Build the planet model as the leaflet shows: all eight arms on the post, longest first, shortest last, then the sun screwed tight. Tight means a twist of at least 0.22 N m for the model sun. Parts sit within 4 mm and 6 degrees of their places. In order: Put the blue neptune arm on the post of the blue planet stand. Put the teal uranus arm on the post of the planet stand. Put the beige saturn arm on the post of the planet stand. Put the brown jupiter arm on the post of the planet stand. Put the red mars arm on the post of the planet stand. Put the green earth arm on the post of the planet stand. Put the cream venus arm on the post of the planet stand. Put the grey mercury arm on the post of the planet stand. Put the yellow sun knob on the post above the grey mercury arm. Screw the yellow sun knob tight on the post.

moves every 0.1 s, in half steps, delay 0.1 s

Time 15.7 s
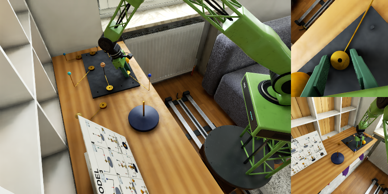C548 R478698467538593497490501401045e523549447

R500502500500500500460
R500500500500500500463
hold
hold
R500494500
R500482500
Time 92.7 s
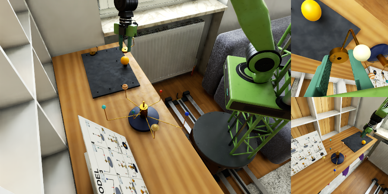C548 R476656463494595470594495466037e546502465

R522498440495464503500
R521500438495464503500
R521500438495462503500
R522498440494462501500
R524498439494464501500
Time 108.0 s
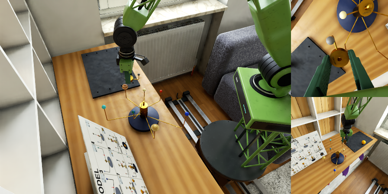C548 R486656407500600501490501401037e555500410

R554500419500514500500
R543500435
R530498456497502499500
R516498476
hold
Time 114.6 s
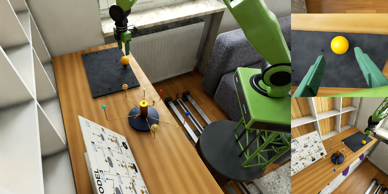C548 R471672488500600500562500422064e541520460

R502548499
R502560499
R498562501
R500552500
R500536500501498502500
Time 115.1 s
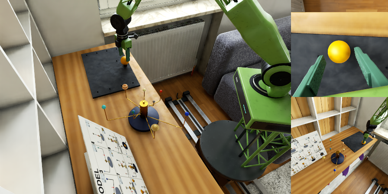C548 R471684488500600499562499422064e535528463

R500524500
R500512500
hold
hold
R500500500
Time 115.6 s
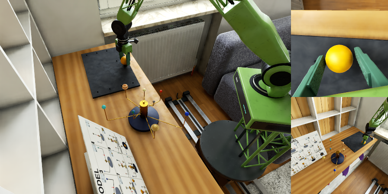C548 R471690488500600500563500422064e532531464

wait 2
R500500500500500500460
R500500500500500500460
R500500500500500500460
R500500500500500500490
R500500500500500500490
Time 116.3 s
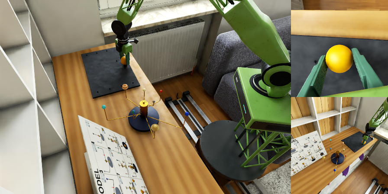C548 R471690488500600500563500422053e532531464

R500500500500500500490
R500492500
R500482500
R500460500
R501434497500498500500
R504414491500488500500
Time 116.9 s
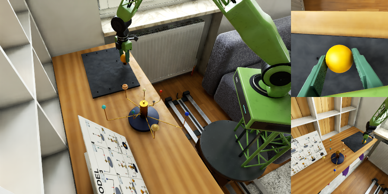C548 R471684488499600500563500422052e534528463

R507404480500478500500
R510406466499470498500
R515414451499464498500
R519428438500462500500
R523440426500464500500
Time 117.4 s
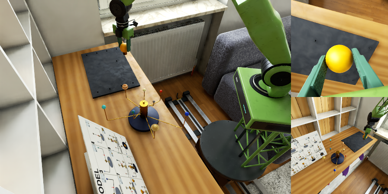C548 R474662480500600500579500438052e547513454

R522452417500464500500
R526464412500464500500
R527472409499464498500
R528478406499464498500
R527486405500464500500
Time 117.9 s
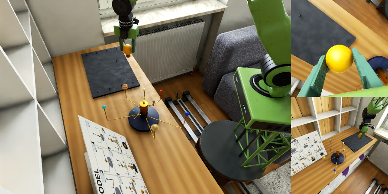C548 R481649455500600500596500472052e557501439

R530490405500464500500
R530496405499464498500
R529498404499464498500
R529498404500462500500
R530500405498462501500
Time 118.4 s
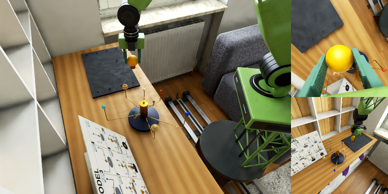C548 R489647429500600500600500506052e562496424

R530500405497464499500
R529498404499464498500
R529500404500464500500
R529500404500464500500
R529500408500468500500
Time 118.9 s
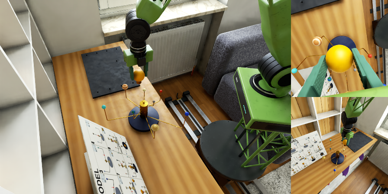C548 R497648403500600500591500540052e567493409

R526500412499474498500
R521498429497482499500
R512498453
R507500477
R502500492500500500500
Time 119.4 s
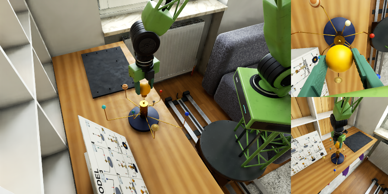C548 R502647384500600500583500556052e570492398

hold
hold
R500500500
R499506503
R499514505
R496524509
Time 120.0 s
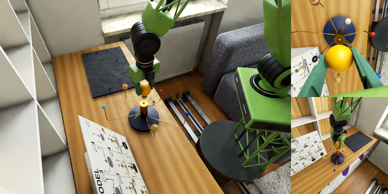C548 R502648384500600500583500556052e570492397

R497530511
R498532508
R499528503
R500520500
R500516500
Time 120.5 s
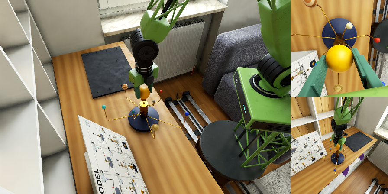C548 R501656385500600500583500556052e564495397

R500514500
R500514500
R500512500
R500512500
R500508500
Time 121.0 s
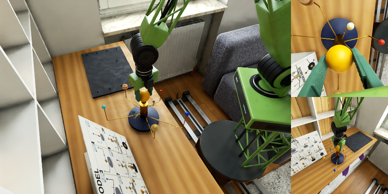C548 R501660385500600500583500556052e561498396

R500504500
hold
hold
R500500500500534500500
R500500500500570500500
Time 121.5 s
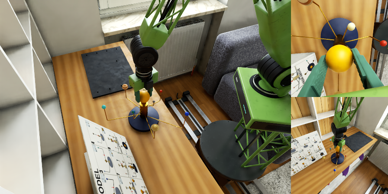C548 R501661385500600500583500556052e560498396

R500500500500582500500
R500500500500582500500
R500500500500580500500
R500500500500580500500
R500500500500578500500
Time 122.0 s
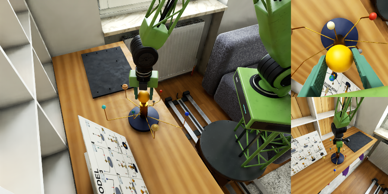C548 R501661385500600500599500487052e560498396

R500500500500578500500
R500500500500578500500
R500500500500578500500
R500500500500580500500
R502500499500580500500
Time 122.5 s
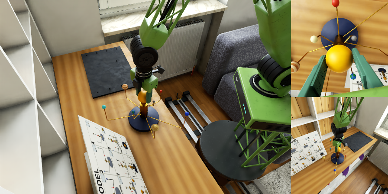C548 R501661385500600500564500423052e560498396

R503500501500582500500
R501500502500582500500
R501500502500582500500
R502500499500582500500
R502500499500582500500
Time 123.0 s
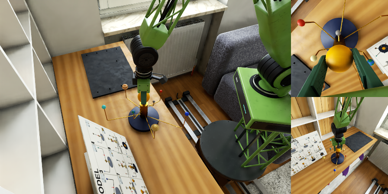C548 R501661385500600500500500400052e560498396

R502500499500582500500
R503500501500582500500
R503500501500582500500
R502500499500582500500
R502500499500582500500
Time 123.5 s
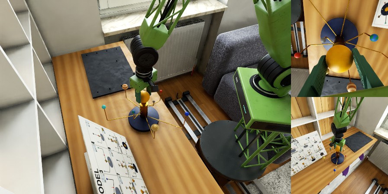C548 R501661386500600500424500435052e560498396

R502500499500582500500
R502500499500582500500
R502500499500582500500
R502500499500582500500
R502500499500582500500
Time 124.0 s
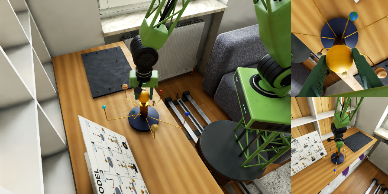C548 R501661386500600500400500507052e560498396

R502500499500582500500
R502500499500582500500
R502500499500582500500
R502500499500584500500
R500500500500572500500
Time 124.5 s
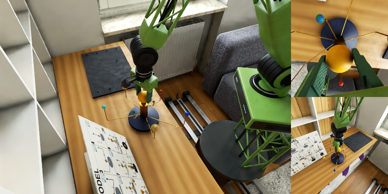C548 R501661386500600500429500570052e560498396

R500500500500540500500
hold
R502500499500502500500
hold
hold
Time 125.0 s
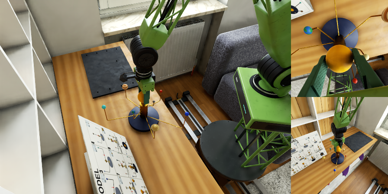C548 R501661386500600500464500593052e559498396

R500500500500500500515
R500500500500500500508
hold
hold
R500500500500490500500
R500500500500460500500
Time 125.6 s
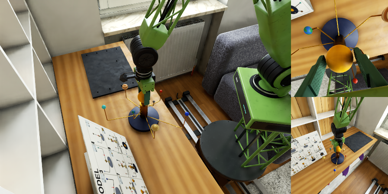C548 R501661385500600500464500593061e559499396

R500500500500432500500
R500500500500420500500
R500500500500418500500
R500500500500418500500
R500500500500420500500
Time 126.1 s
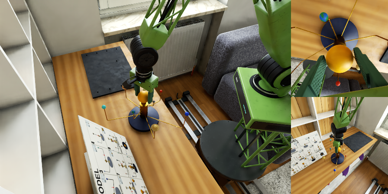C548 R501661385500600500418500557061e559498396

R500500500500422500500
R500500500500422500500
R500500500500420500500
R500500500500420500500
R500500500500422500500
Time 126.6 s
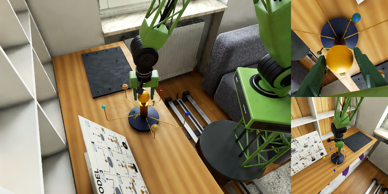C548 R501661385500600500401500485061e560498396

R500500500500422500500
R500500500500420500500
R500500500500420500500
R500500500500420500500
R500500500500422500500
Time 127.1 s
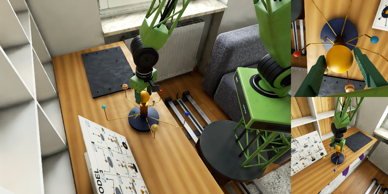C548 R501661385500600500438500421061e560498396

R500500500500422500500
R500500500500420500500
R500500500502420499500
R500500500502422499500
R500500500500422500500
